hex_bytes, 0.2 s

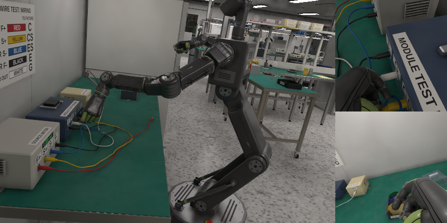R 105 173 1866, -25 58 -78, -97 -9 24, 14, tips 17 26 107, 17 68 108, 6 44 74, -10 41 66, -21 39 60. L -334 467 1162, -51 85 15, -12 -24 96, 11, tips 18 -28 108, 18 -65 108, 7 -43 73, -10 -41 65, -21 -39 57. Base. Camera 512, 4 31 95, 99 -13 0

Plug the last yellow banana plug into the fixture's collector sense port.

800800800800800800DA68008008008008008008008008008008008008008008007F280379C800800800DA97FF80D7EF7FD8118018008008008008008007FB80281D800800800
